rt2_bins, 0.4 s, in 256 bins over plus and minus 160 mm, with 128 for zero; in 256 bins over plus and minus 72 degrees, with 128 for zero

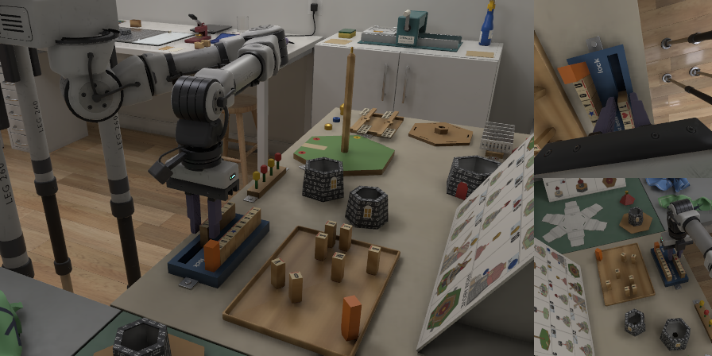R 554 -93 45, 0 -1 -100, -100 -3 0, 26. Camera 987 -705 495, -41 80 -43, 89 46 0

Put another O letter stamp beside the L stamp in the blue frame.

0 130 128 147 128 128 128 195
